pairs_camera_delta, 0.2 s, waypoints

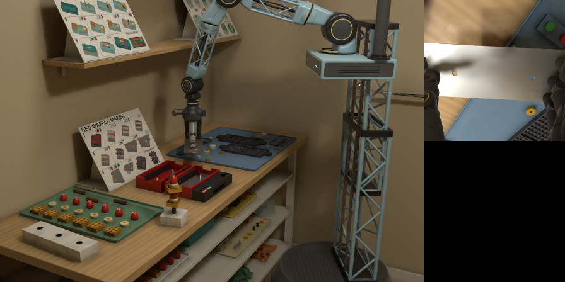R -92 -4 2447, 0 96 29, -3 -29 96, 152, tips 0 -89 178, 30 90 178, 0 88 179, -30 88 179. Camera 825, 0 -96 -29

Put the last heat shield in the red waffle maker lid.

position x=-27 y=+17 z=-58 rotation rx=+0.2 ry=+6.3 rz=+1.9 thumb thumb_x=+0 thumb_y=-20 thumb_z=-11 index index_x=+0 index_y=+0 index_z=+0 middle middle_x=+0 middle_y=+17 middle_z=-8 ring ring_x=+0 ring_y=+13 ring_z=-6
